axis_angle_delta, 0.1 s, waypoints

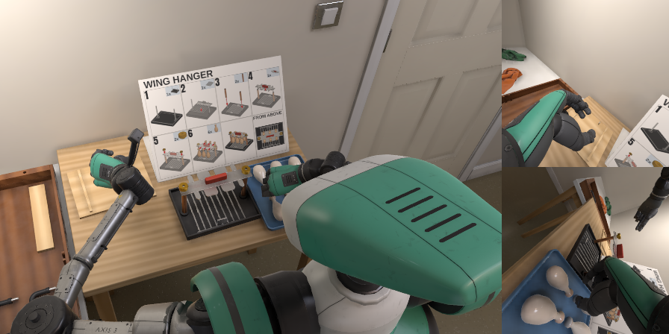R 490 -109 57, 50 -1 -87, 4 100 1, 15, tips 15 25 125, 15 68 125, 6 43 75, -10 40 66, -21 39 60. L 596 282 215, 66 -38 -64, -49 -87 1, 29, tips 15 -24 124, 24 -69 125, 6 -69 125, -10 -40 66, -22 -40 60. Base. Camera -262 342 1166, 59 -29 -76, -36 -93 8

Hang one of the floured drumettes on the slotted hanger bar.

right position: 0.3 -0.6 -0.5; rotation: 0.73 0.03 -0.69 0.8; gripper: 1.6; thumb: 0.0 0.0 0.0; index: -0.1 0.0 0.0; middle: 0.0 0.0 0.0; ring: 0.0 0.0 0.0; little: 0.1 0.0 0.0
left position: 0.0 0.0 0.0; gripper: 2.9; thumb: 0.0 0.0 0.0; index: 0.0 0.0 0.0; middle: 0.0 0.0 0.0; ring: 0.0 -0.1 -0.2; little: 0.0 0.0 0.0
base: 0.0 0.0 0.0
